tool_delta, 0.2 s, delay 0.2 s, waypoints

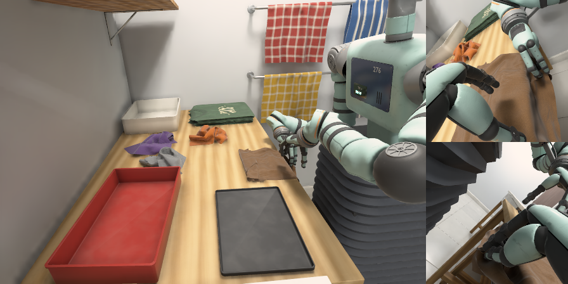R 287 496 830, 9 89 -45, 5 -45 -89, 0, tips 10 34 105, 18 38 104, 3 42 106. L 250 414 721, 5 99 15, 50 10 -86, 70, tips 12 2 105, 17 -81 106, 3 -81 106. Base. Camera 1258, -2 43 90, 100 5 0

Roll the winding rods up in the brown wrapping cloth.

R500500500t506528486i497484491m502489494 L491463496508504471510t500509499i500492498m500492500 B500500500
